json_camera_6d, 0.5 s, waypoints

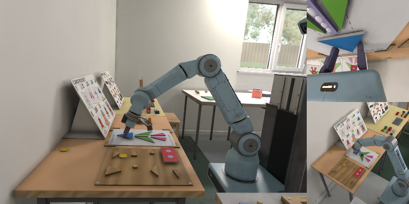R -132 156 920, -40 90 18, 7 23 -97, 49. Base. Camera 349, 6 -98 -19
{"arm": {"position": [-0.132, 0.156, 0.920], "rotation": [0.912, 0.379, 0.157, 0.072, 0.229, -0.971], "gripper": 0.049}, "base": [0.000, 0.000, 0.000]}

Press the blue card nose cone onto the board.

{"arm": {"position": [-0.132, 0.154, 0.920], "rotation": [0.912, 0.379, 0.157, 0.072, 0.229, -0.971], "gripper": 0.065}, "base": [0.000, 0.000, 0.000]}
